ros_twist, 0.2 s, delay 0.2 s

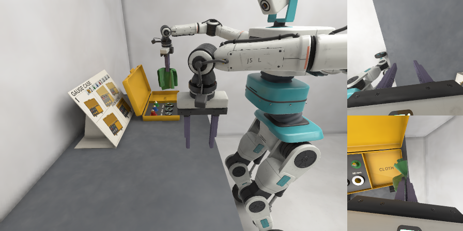R 524 -526 201, -2 -23 -97, -33 -92 22, 4. L 451 355 163, -1 -14 -99, 100 -8 0, 60. Base. Camera 546 845 497, -3 -90 -43, -100 5 -3

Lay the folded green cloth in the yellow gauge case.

right_twist: {linear: {x: 0.019, y: -0.072, z: -0.123}, angular: {x: -0.30, y: 0.10, z: 0.28}}
right_gripper: {position: 0.000}
left_twist: {linear: {x: 0.000, y: 0.000, z: 0.000}, angular: {x: 0.00, y: 0.00, z: 0.00}}
left_gripper: {position: 0.060}
cmd_vel: {linear: {x: 0.000, y: 0.000}, angular: {z: 0.00}}
